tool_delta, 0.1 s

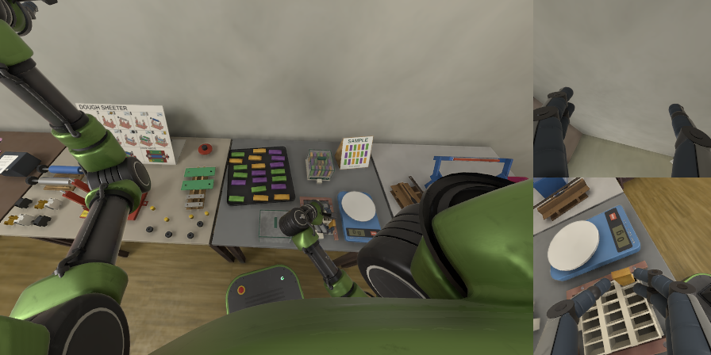R 257 705 241, 67 74 -6, -28 17 -95, 30, tips 0 -24 146, 12 24 147, -12 22 147. L -499 54 508, -39 -28 88, -22 95 21, 126, tips 0 75 145, 12 -74 147, -12 -74 147. Base. Head -14 57. Camera 781, 0 84 54, 100 0 0

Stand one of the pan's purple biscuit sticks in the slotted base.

R498496477499495499501t500500500i500500500m500501500 L500500500 B500500500 E501500
